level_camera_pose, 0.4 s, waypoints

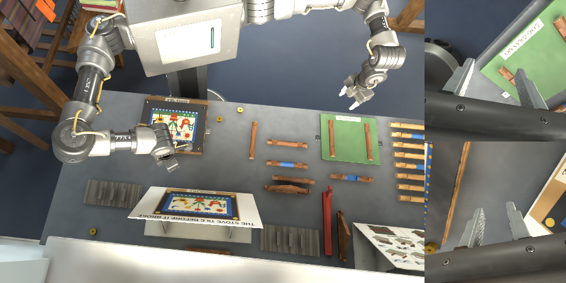R -158 1096 318, 0 100 0, 50 0 -86, 34. L 575 1057 583, 0 100 0, 43 0 -90, 63. Base. Camera 1179, 1 94 35, 100 -1 0
R461774329500600500550500414034 L644764396500600500543500410063 B500500500

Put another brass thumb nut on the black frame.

R429773315507600493510493401038
